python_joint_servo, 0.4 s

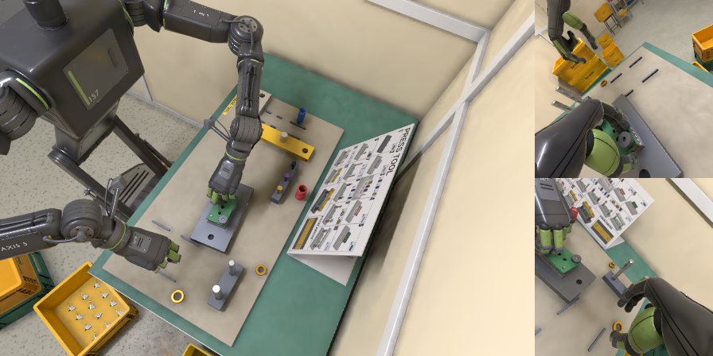R joints 107 77 -112 124 67 -54 41, 441 -286 165, -1 0 -100, 97 26 -1, 37, tips 15 20 125, 24 73 126, 6 72 125, -10 40 66, -21 39 60. L joints 81 21 -94 85 103 -51 -36, 462 -41 86, 0 2 -100, 5 100 2, 37, tips 15 -21 124, 23 -72 125, 6 -72 125, -10 -40 66, -21 -39 59. Torso joints 469. Base. Camera 719 -380 972, -16 44 -88, 89 46 7
right.servo_j([1.869, 1.341, -1.956, 2.173, 1.165, -0.934, 0.716])
right.gripper.move(0.037)
right.move_thumb(0.015, 0.020, 0.125)
right.move_index(0.024, 0.073, 0.126)
right.move_middle(0.006, 0.072, 0.125)
right.move_ring(-0.010, 0.040, 0.066)
right.move_little(-0.021, 0.039, 0.060)
left.servo_j([1.411, 0.370, -1.640, 1.491, 1.789, -0.890, -0.630])
left.gripper.move(0.037)
left.move_thumb(0.015, -0.021, 0.124)
left.move_index(0.023, -0.072, 0.125)
left.move_middle(0.006, -0.072, 0.125)
left.move_ring(-0.010, -0.040, 0.066)
left.move_little(-0.021, -0.039, 0.059)
torso.move(0.469)
base.move(0.000, 0.000, 0.000)

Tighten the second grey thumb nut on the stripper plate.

right.servo_j([1.869, 1.340, -1.955, 2.171, 1.165, -0.934, 0.717])
right.move_index(0.024, 0.074, 0.126)
right.move_middle(0.006, 0.073, 0.125)
left.servo_j([1.475, 0.423, -1.754, 1.745, 1.191, -0.759, 0.414])
left.move_thumb(0.015, -0.020, 0.124)
left.move_little(-0.021, -0.040, 0.059)
